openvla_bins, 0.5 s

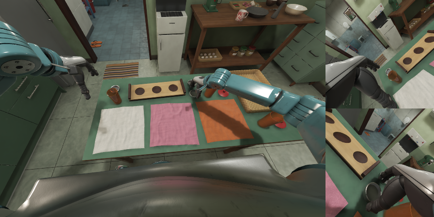R 199 -108 673, 0 51 86, -24 -84 49, 75, tips 15 2 125, 21 92 126, 4 92 125. L -271 -94 411, 0 51 86, 10 86 -51, 96, tips 15 12 123, 21 -106 124, 4 -106 125. Base. Camera 1347, 0 -51 -86

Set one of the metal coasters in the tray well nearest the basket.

127 133 137 128 128 128 199 128 128 128 128 128 128 128 128 128 128 128 128 128 128 128 255 128 128 128 128 128 128 128 128 128 128 128 128
